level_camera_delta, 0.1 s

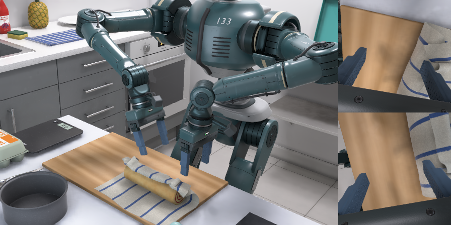R -27 592 1122, 28 93 -25, -66 0 -75, 82. L 87 593 1020, -5 100 3, -65 -1 -76, 82. Base. Camera 692, 1 40 92, 100 -3 0

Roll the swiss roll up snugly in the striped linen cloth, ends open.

R494515494499500500497 L495514495499501500500 B500500500
